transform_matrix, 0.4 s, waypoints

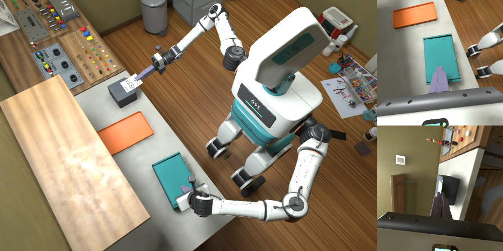R 380 -583 886, 98 -1 -21, -21 1 -98, 0. L 547 61 939, -7 -49 -87, -99 15 0, 0. Base. Camera 752 282 2120, -31 -34 -89, -80 60 4
right matrix: -0.014 -0.207 0.978 0.380 -1.000 0.006 -0.014 -0.583 -0.003 -0.978 -0.207 0.886; gripper: 0.000
left matrix: -0.127 -0.989 -0.074 0.547 -0.858 0.147 -0.492 0.061 0.497 0.001 -0.868 0.939; gripper: 0.000
base: 0.000 0.000 0.000

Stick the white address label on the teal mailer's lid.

right matrix: 0.066 -0.169 0.983 0.289 -0.998 -0.013 0.065 -0.577 0.002 -0.985 -0.170 0.931
left matrix: -0.127 -0.989 -0.074 0.547 -0.859 0.147 -0.491 0.061 0.497 0.001 -0.868 0.939
